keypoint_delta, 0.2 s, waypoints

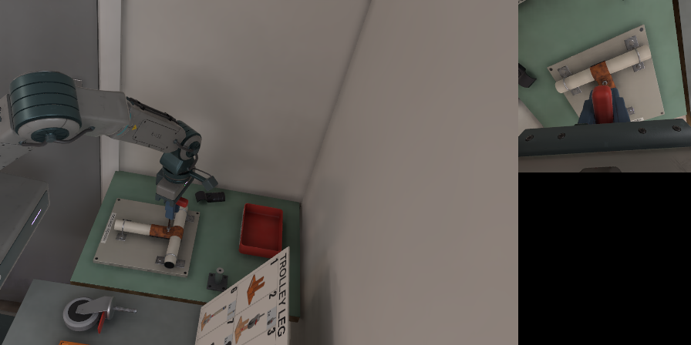R -41 928 890, -1 100 0, -35 0 -94, 17. Base. Camera 1041, 12 65 75, 98 -19 0

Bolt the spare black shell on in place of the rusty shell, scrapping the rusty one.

R501485498499500482503500519 B500500500
